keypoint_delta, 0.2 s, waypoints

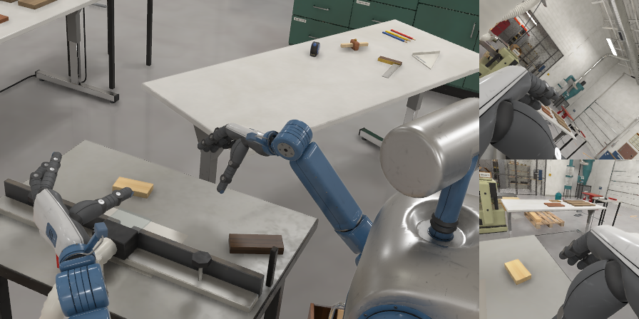R 15 1000 1578, -56 83 0, -35 -24 91, 136, tips 21 -16 175, 30 149 177, 6 149 178, -18 150 173, -40 147 146. L -239 776 1142, 31 -4 95, 93 22 -29, 136, tips 21 15 175, 30 -148 177, 6 -149 178, -18 -150 173, -40 -147 146. Camera 2075, 5 52 85, 100 -9 0

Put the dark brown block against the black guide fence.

R507550493597502482495538426t500500500i500500500m500500500r500500500l500500500 L500500499500500501500500500
